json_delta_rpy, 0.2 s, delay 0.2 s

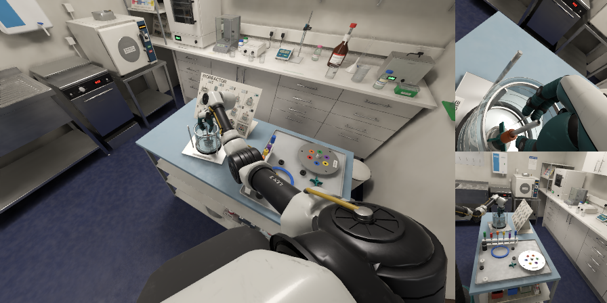R 667 -193 140, -1 4 -100, 84 55 2, 26, tips 15 27 125, 23 68 126, 6 68 126, -10 41 66, -21 39 59. Base. Head -25 50. Camera 63 -36 688, 58 -27 -77, -42 -91 0

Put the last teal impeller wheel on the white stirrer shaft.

{"arm": {"position": {"x": -19.9, "y": -21.2, "z": 18.5}, "rotation": {"roll": -0.5, "pitch": 0.0, "yaw": -8.7}, "grip": 0.47}}
